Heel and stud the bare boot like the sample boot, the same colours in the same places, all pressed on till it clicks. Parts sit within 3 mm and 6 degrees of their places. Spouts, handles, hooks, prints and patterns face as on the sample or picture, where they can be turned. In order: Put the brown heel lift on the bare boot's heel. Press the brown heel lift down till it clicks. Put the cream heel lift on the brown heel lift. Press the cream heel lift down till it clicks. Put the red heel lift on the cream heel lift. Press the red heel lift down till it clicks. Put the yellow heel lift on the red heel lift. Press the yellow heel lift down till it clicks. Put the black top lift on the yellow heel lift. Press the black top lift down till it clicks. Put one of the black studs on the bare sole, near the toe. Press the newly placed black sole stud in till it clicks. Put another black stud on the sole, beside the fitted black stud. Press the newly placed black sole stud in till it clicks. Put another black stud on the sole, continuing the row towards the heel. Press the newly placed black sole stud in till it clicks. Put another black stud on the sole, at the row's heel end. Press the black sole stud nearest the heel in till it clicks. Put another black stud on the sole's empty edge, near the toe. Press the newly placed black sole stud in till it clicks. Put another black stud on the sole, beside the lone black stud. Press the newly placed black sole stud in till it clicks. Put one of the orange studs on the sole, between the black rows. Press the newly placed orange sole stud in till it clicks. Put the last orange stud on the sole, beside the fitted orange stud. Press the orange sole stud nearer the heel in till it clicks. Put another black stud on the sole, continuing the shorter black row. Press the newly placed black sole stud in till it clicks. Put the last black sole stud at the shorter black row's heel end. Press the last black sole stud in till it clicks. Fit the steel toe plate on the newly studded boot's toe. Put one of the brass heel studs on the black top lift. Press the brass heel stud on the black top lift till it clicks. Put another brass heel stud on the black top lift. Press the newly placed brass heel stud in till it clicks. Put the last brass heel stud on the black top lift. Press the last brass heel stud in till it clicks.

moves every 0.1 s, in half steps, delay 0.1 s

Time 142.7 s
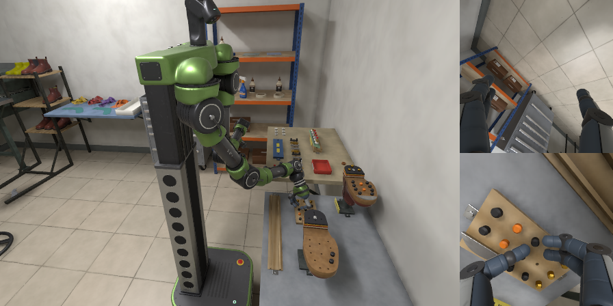C528 R586722504500600500439500580017t500483629i512516630m488517631e510641468 L506698632506588547421533449126t500575645i512426647m488426647e486652534

R501512493
R501518493
R500516496t500504500i500496501m500495500
R498516496t500505500
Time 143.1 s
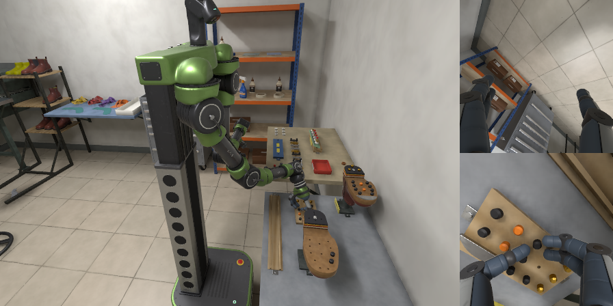C528 R586725503500600500439500580016t500483630i512516630m488516631e511640468 L506698632506588547421533449126t500575645i512426647m488426647e486652534

R499512498t500505500i500495500m500495500
Rt500505500i500494500m500495500
Rt500505501i500494500m500495500
Rt500500501i500495500m500494500
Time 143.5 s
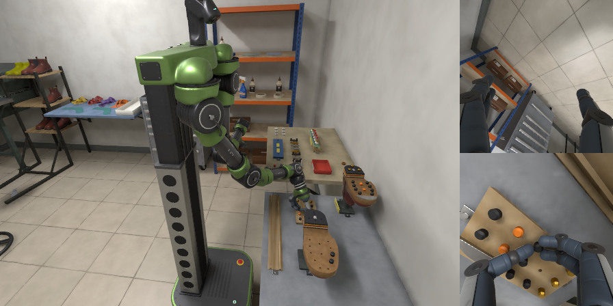C528 R586726503500600500440500580005t500489629i512510631m488511631e511640468 L506698632506588547421533449126t500575645i512426647m488426647e486652534

Rt500500499i500499499m500499499
Rt500501499i500499498m500499498
Rt500502499
hold
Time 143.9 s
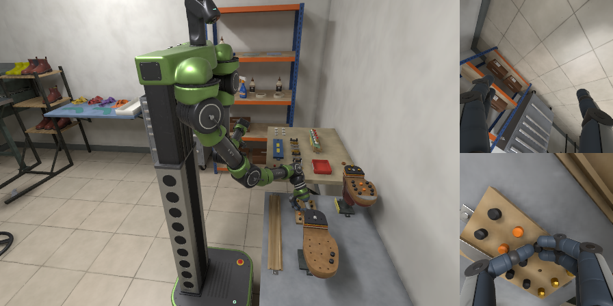C528 R586726503500600500440500580004t500489629i512510631m488510631e511640468 L506698632506588547421533449126t500575645i512426647m488426647e486652534

hold
R496496500
R496490500
R496484500
R497482499
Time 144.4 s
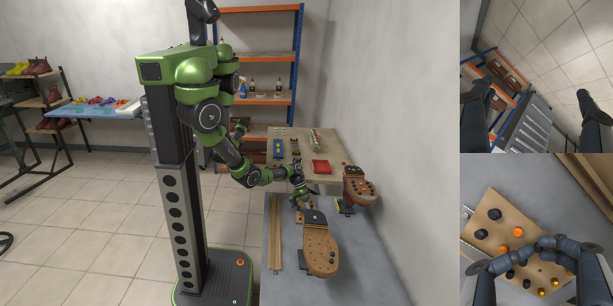C528 R586726503500600500440500580004t500489629i512510631m488510631e511640468 L506698632506588547421533449126t500575645i512426647m488426647e486652534

R495488503
R492494506
R492502506
R494506505t500501499
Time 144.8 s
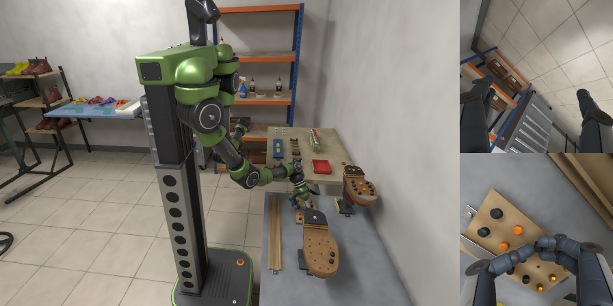C528 R586724504500600500439500580004t500489629i512510631m488510631e510641468 L506698632506588547421533449126t500575645i512426647m488426647e486652534

R496506502t500501500i500499500m500499500
R497506499t500499500i500501500m500501500
hold
Rt500499500
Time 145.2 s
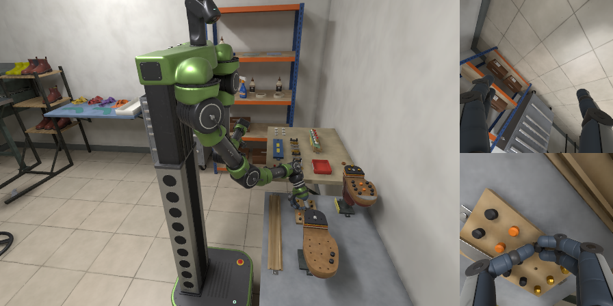C528 R585725505500600500439500580005t500488629i512510631m488510631e510640468 L506698632506588547421533449126t500575645i512426647m488426647e486652534

Rm500501500
Ri500499500m500499500
Rt500502499i500498499m500498499
hold
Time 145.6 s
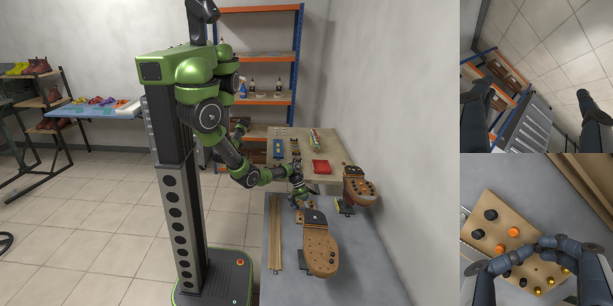C528 R585725505500600500440500580006t500487629i512511631m488511630e510640468 L506698632506588547421533449126t500575645i512426647m488426647e486652534

hold
R499482498
R499462494
R504436476
